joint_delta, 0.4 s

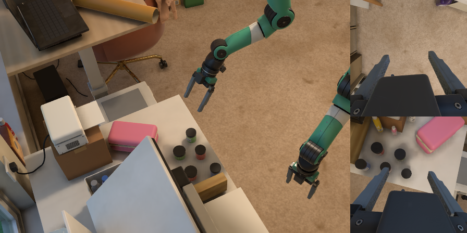R joints 32 -19 90 17 -42 -32, 249 -299 935, 52 -9 -85, -17 -99 0, 80. L joints 0 5 47 0 -52 0, 229 200 835, 0 0 -100, 0 -100 0, 80. Torso joints 550. Base. Camera 953 440 2224, -38 -46 -80, -70 71 -8

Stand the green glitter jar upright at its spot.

R499500501499500501500 L500502496500502500500 T457 B500500500
